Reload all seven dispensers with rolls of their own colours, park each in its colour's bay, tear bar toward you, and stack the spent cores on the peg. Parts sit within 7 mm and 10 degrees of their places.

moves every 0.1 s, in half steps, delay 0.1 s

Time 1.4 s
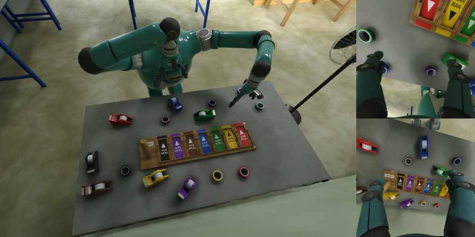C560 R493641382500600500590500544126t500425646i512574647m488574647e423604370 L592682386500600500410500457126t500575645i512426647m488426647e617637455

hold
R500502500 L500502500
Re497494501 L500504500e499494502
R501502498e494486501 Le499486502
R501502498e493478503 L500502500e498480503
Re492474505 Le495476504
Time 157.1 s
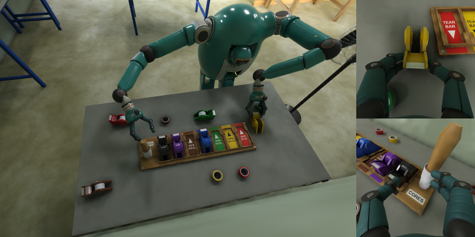C560 R467691341557555439437482424066t500458646i512541647m488541647e457649447 L622710379505573432400500493038t500528645i512472646m488472646e677620414

R599492571515454529500e487430516
R608492558509452537500e496426507
R616496542502450549500e505430489
R620500525496450557500e512452467 Le501502498
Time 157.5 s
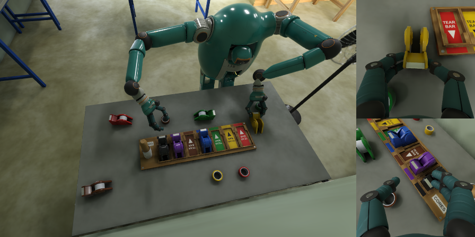C560 R486690354559572463467480408067t500458646i512542647m488542647e455638450 L622710379505573432400500493038t500528645i512472646m488472646e676620415

R608500499489454557500e518510447
R597498475483456556500e526562426
R591498452478454555500e547592402
R588494426475452557500e572586382
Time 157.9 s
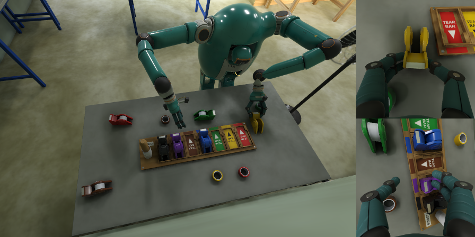C560 R509690356535590474512468406067t500458646i512542647m488542647e459638439 L622710379505573432400500493038t500528645i512472646m488472646e676620414

R588492409473452556500e588554379
R585498402477450554500
R578502398478448548500
R571514398483448541500
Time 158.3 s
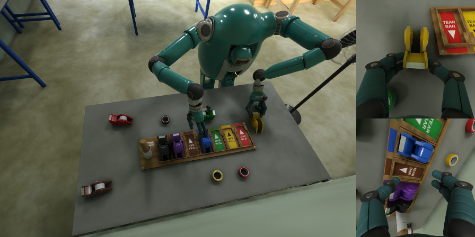C560 R530690335505593464564469429067t500458646i512542647m488542647e483651409 L622710379505573432400500493038t500528645i512472646m488472646e676620414

R565522397483446537500
R561528394484446532500
R558530397486448529500
R555532400488450530500
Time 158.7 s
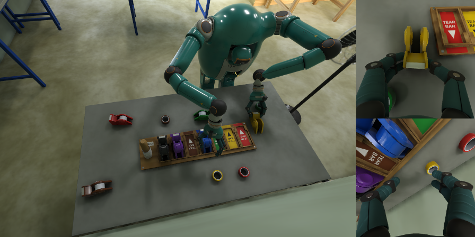C560 R542693315497589455590482459067t500458646i512542647m488542647e498652399 L622710379505573432400500493038t500528645i512472646m488472646e676620414

R544526417488458526500
R529520440491470518500
R514514464495482511500
hold
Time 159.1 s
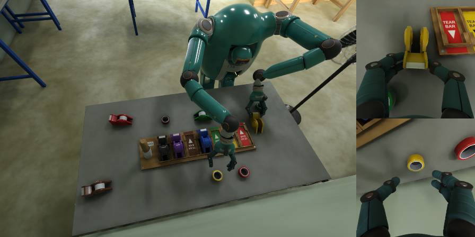C560 R553698297496585448600499490067t500458646i512542647m488542647e517651392 L622710379505573432400500493038t500528645i512472646m488472646e676620414

hold
hold
hold
hold
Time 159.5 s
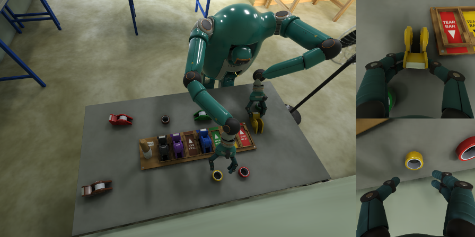C560 R553699296496585447600501493067t500458646i512542647m488542647e519651391 L622710379505573432400500493038t500528645i512472646m488472646e677620414

hold
R501502498
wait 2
R500502500
hold
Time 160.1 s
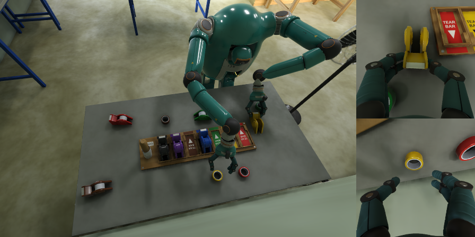C560 R553699295496585447600500493067t500458646i512542647m488542647e520651391 L622710379505573432400500493038t500528645i512472646m488472646e677620414

R498506499
R499520494
R497540491
R495554490
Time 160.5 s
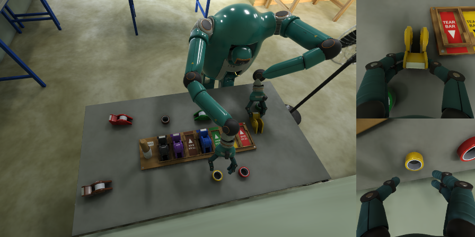C560 R553702295496585447600500493067t500458646i512542647m488542647e521653391 L622710379505573432400500493038t500528645i512472646m488472646e677620414

R496560488t500505500i500495500m500495500
R498554492t500512500i500488500m500488500
R500540496i500488500
R499520497t500504500i500497500m500497500
